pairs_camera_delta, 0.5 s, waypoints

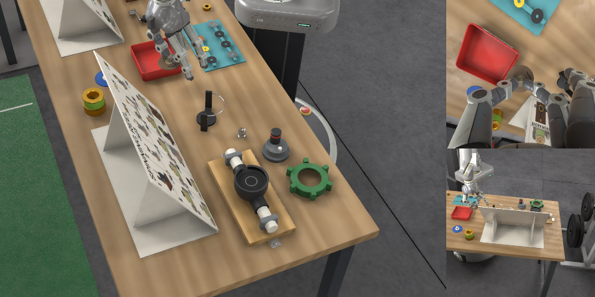R -145 -257 1749, 1 68 73, 78 45 -43, 7, tips 0 -16 175, 30 94 176, 0 14 177, -30 95 176. Camera 1272, 3 -65 -76

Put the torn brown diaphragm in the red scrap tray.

position x=-38 y=-40 z=+62 rotation rx=+0.3 ry=+5.4 rz=+6.4 grip=-7 thumb thumb_x=+0 thumb_y=+9 thumb_z=-3 index index_x=+0 index_y=+0 index_z=+0 middle middle_x=+0 middle_y=-15 middle_z=-6 ring ring_x=+0 ring_y=+0 ring_z=+0
